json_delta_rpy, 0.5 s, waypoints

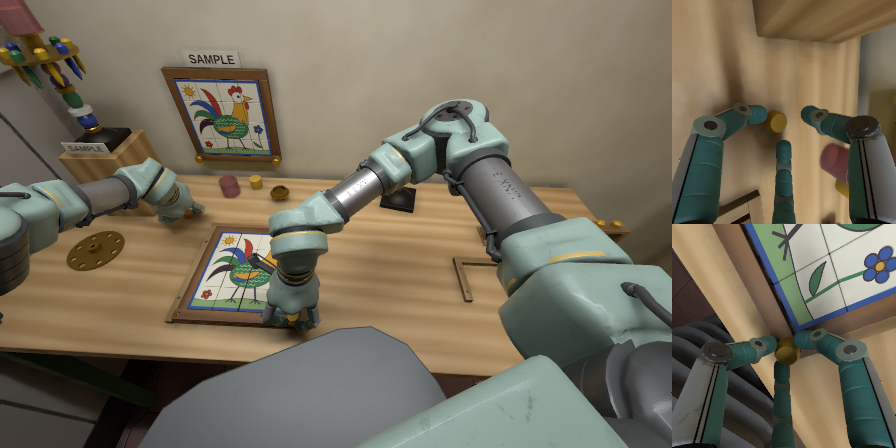R 350 -30 40, -2 17 -99, 16 -97 -17, 23, tips 0 -17 145, 20 9 146, -19 8 145. L 772 174 37, 58 6 -81, 80 9 59, 41, tips 0 28 147, 25 -14 147, -25 -15 147. Base. Head -21 47. Camera 101 -28 571, 63 -25 -73, -36 -93 0

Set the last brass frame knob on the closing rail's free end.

{"right": {"position": {"x": -0.7, "y": -2.5, "z": 0.1}, "rotation": {"roll": -6.1, "pitch": -0.7, "yaw": 39.5}, "grip": 0.23, "thumb": {"thumb_x": 0.0, "thumb_y": -7.5, "thumb_z": 1.0}, "index": {"index_x": 3.2, "index_y": 3.4, "index_z": 0.0}, "middle": {"middle_x": -4.1, "middle_y": 3.8, "middle_z": -0.1}}, "left": {"position": {"x": 9.5, "y": 0.3, "z": -17.2}, "rotation": {"roll": 0.0, "pitch": -0.1, "yaw": 0.0}, "index": {"index_x": -0.1, "index_y": 0.1, "index_z": 0.0}, "middle": {"middle_x": 0.2, "middle_y": 0.0, "middle_z": 0.1}}}
